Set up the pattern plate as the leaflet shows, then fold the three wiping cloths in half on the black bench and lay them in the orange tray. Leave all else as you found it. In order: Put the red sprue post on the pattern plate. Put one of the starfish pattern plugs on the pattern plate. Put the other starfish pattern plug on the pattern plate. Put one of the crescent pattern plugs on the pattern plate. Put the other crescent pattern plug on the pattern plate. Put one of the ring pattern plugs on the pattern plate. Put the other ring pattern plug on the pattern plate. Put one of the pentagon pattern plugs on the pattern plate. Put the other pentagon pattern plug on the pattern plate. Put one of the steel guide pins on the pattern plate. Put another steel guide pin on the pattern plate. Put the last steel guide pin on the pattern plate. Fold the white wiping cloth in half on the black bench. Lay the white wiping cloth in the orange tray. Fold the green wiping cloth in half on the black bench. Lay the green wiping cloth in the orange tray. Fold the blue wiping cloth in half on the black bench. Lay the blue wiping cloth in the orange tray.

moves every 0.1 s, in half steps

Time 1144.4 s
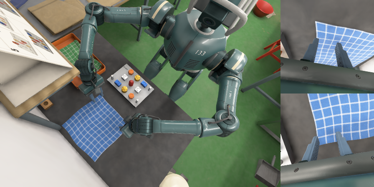C568 R477688314520594471432492427040e469636405 L511688281469593518432491427040e603624273

R497530489509502491500 L490532497511500492500
R497528492508502493500 L492530498508500493500
R500522496505500496500 L495522497505502496500
R500516500 L498516499
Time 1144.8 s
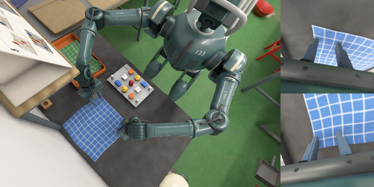C568 R476694312524594476431499427040e470638400 L510694281474594524431499428040e598629275

R500512500501500498500 L498514499501500498500
R498510499 L498510499
R500508500 L500510500
R500506500
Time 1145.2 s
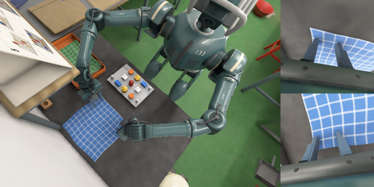C568 R476696312525594477431500427040e470639400 L509697281475594524431500428040e597631275

R500506500 L500504500
L500504500
hold
hold
R500506500500500500495 L500502500500500500495
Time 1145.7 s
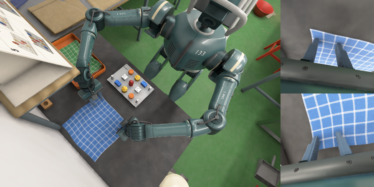C568 R476696312525594476431500427039e470639400 L510697281475594524431500428039e597631275

hold
R500506500500500500497
hold
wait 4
R500506500502500501503
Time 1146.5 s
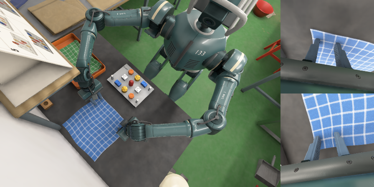C568 R476696312525594476431500427033e470639400 L510697281475594524431500428035e597631275

hold
hold
R500506500500500500497
hold
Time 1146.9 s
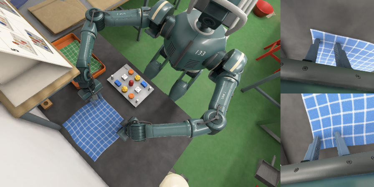C568 R476696312525594477431500427033e470639399 L510697281475594524431500427035e597631275

hold
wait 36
R500506500500500500496 L501502498500500500495
hold
hold
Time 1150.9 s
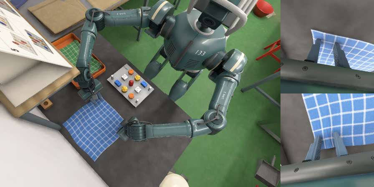C568 R476696312525594476431500427030e470639400 L510697281475594524431500427030e597631275

hold
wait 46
R500506500500500500495 L498502499500500500495
hold
L499502502500500500497
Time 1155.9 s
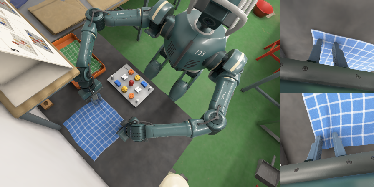C568 R477696312525594476431500427025e470639400 L510697281475594524431500427025e597631275

hold
hold
hold
R499506502500500500495 L498502499500500500497
hold
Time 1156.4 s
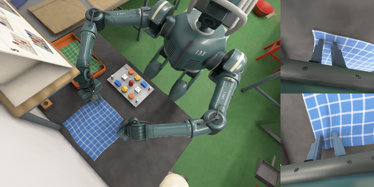C568 R477696312525594476432500427025e470639400 L510697281475594524431500427019e597631275

L500502500
hold
R500506500502500501495 L500502500500500500495
hold
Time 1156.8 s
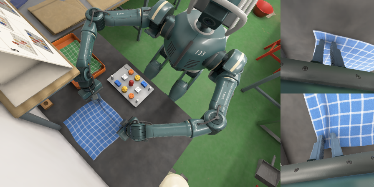C568 R477696312525594476432500427016e470639400 L510697281475594524431500427014e597631275

R500506500500500500497
hold
R500506500500500500496 L498502499500500500495
hold
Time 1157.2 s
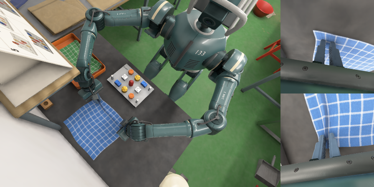C568 R477696312525594476432500427009e470639400 L510697281475594524431500427009e597631275

hold
hold
R500506500500500500497 L500502500500500500497
hold
R499506502502500501504
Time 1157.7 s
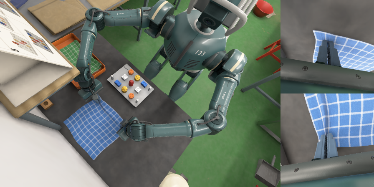C568 R477696312525594476432500427004e470639400 L510697281475594524431500427003e597631275

hold
R500506500500500500497 L500502500500500500497
hold
hold
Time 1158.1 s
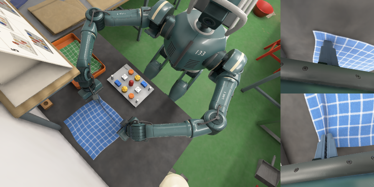C568 R477696312525594476432500427002e470639400 L510697281474594524431500427000e598631275

hold
hold
hold
R499506502500500500505
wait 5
L500500500
L500496500
L498488499e499486502
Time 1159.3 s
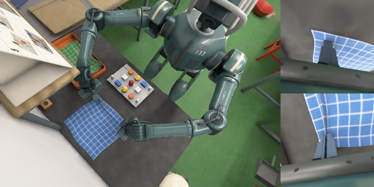C568 R477696312525594476432499427002e470639400 L510696281475594524431500427000e598631275

L498484499500500500519
L498486499
L496494498500500500537
L495496497
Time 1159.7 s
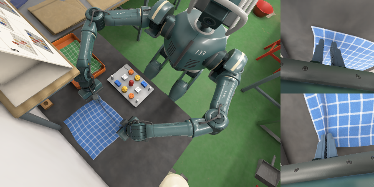C568 R477696312525594476432499427002e470639400 L509694281475594524431500427021e597628275

L496498498500500500528
L497502496
L497508496
L498512499
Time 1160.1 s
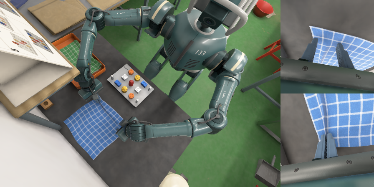C568 R477696312525594476432499427002e470639400 L509695280475594524431500427044e597629276

L500514500
L500512500
L500512500
L498508499
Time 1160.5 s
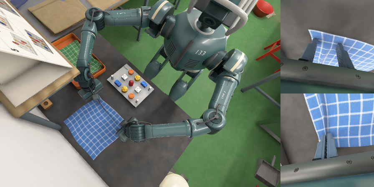C568 R477696312525594476432499427002e470639400 L509697280474594524431500427044e596630276

L498506499
L500506500500500500497
L500506500500500500509
hold
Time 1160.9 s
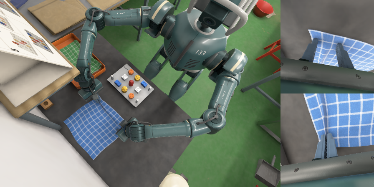C568 R477696312525594476432499427002e470639400 L509697280474594524431500427043e596630276

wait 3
L498506499500500500495
L497506496
L496506495
L496506495498500499495
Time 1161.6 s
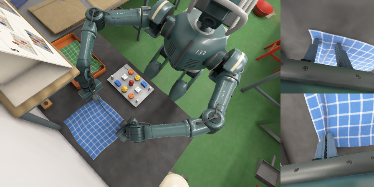C568 R477696312525594476432499427002e470639400 L509697280475594525431500428035e596631276

L496506495
L496506495500500500495
L497506494
L496506495499500502495
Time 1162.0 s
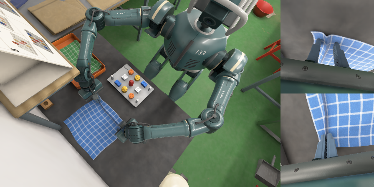C568 R477696312525594476432499427002e470639400 L508697279475594525431500428025e595631277

L497506494
L496506495498500499495
L497506494
L496506495500498500495
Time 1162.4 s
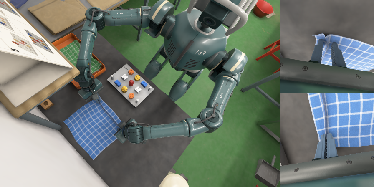C568 R477696312525594476432499427002e470639400 L507697279475594524431500428016e594631277

L496506495
L496506495500500500495
L497506494
L496506495498500499497
